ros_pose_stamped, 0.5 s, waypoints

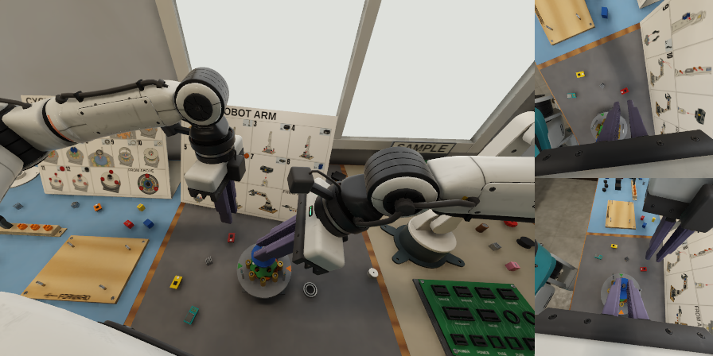R 322 89 129, -7 58 -81, 99 13 0, 14. L 380 191 127, 0 0 -100, 100 5 0, 18. Base. Head 18 44. Camera 148 25 493, 69 22 -69, 31 -95 0
right_pose: {position: {x: 0.3219, y: 0.0894, z: 0.1294}, orientation: {x: -0.627, y: -0.715, z: -0.205, w: 0.232}}
right_gripper: {position: 0.0143}
left_pose: {position: {x: 0.3804, y: 0.1907, z: 0.1271}, orientation: {x: -0.690, y: -0.724, z: 0.000, w: 0.001}}
left_gripper: {position: 0.0179}
base: {forward: 0.0000, left: 0.0000, turn_left: 0.000}
head: {pan: 0.313, tilt: 0.760}

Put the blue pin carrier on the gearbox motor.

right_pose: {position: {x: 0.3218, y: 0.0895, z: 0.0963}, orientation: {x: -0.621, y: -0.719, z: -0.204, w: 0.235}}
right_gripper: {position: 0.0000}
left_pose: {position: {x: 0.3798, y: 0.1903, z: 0.1270}, orientation: {x: -0.691, y: -0.723, z: -0.003, w: 0.001}}
base: {forward: -0.0004, left: 0.0000, turn_left: 0.000}
head: {pan: 0.311, tilt: 0.760}
